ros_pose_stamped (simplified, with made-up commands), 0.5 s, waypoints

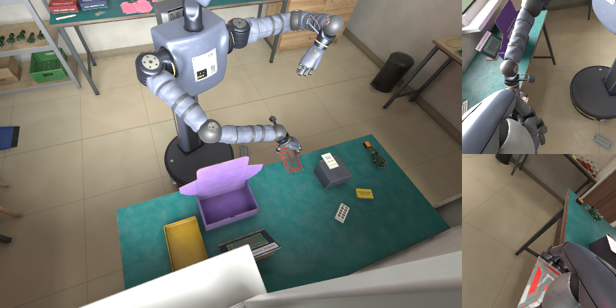R 540 198 780, -1 -2 -100, 42 90 -2, 80, tips 15 0 125, 21 95 126, 4 95 126, -12 94 122, -28 92 108. L 368 354 1098, -28 17 -95, -30 92 25, 0, tips 21 -44 80, 18 -48 125, 6 -44 74, -10 -40 66, -22 -39 60. Base. Camera 837 -509 1784, -38 39 -84, 64 76 6
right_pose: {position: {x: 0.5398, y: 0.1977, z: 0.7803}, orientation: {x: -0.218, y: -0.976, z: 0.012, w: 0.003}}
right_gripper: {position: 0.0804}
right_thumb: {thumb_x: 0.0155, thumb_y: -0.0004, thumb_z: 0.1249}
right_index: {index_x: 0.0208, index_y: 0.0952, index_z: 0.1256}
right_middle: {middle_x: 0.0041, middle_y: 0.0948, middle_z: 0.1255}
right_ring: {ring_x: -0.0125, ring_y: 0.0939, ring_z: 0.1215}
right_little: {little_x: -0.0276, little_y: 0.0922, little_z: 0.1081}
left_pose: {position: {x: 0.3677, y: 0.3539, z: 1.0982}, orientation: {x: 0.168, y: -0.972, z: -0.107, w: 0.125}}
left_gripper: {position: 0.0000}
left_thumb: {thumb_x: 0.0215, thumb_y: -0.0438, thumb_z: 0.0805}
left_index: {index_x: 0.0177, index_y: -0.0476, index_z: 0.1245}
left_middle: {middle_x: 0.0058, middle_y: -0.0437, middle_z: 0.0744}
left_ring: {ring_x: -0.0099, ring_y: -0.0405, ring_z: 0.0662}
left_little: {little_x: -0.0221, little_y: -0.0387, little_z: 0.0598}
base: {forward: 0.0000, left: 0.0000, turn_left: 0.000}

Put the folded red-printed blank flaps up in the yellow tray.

right_pose: {position: {x: 0.5960, y: 0.1420, z: 0.8864}, orientation: {x: -0.218, y: -0.976, z: 0.012, w: 0.002}}
right_gripper: {position: 0.0655}
right_thumb: {thumb_x: 0.0152, thumb_y: 0.0063, thumb_z: 0.1257}
right_index: {index_x: 0.0208, index_y: 0.0911, index_z: 0.1264}
right_middle: {middle_x: 0.0041, middle_y: 0.0946, middle_z: 0.1255}
right_ring: {ring_x: -0.0124, ring_y: 0.0918, ring_z: 0.1217}
right_little: {little_x: -0.0275, little_y: 0.0919, little_z: 0.1086}
left_thumb: {thumb_x: 0.0215, thumb_y: -0.0439, thumb_z: 0.0806}
left_index: {index_x: 0.0172, index_y: -0.0484, index_z: 0.1244}
left_middle: {middle_x: 0.0058, middle_y: -0.0437, middle_z: 0.0743}
left_ring: {ring_x: -0.0099, ring_y: -0.0407, ring_z: 0.0666}
left_little: {little_x: -0.0225, little_y: -0.0390, little_z: 0.0592}
